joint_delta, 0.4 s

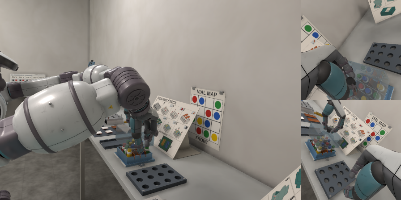R joints 5 86 56 79 112 -81 -39, 608 -736 200, 10 9 -99, 87 48 13, 12, tips 22 35 153, 23 82 155, 9 54 92. L joints 139 -14 -86 64 78 -68 42, 734 -448 180, -2 0 -100, -77 64 1, 18, tips 22 -39 153, 30 -76 154, 5 -79 154. Torso joints 284. Base. Camera 268 -1270 458, 55 82 -16, 84 -55 5

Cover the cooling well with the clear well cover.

R500500500500500500500499t500500500i500500500m500500500 L485521493541472532506485t501481494i499513496m501508497 B500500500
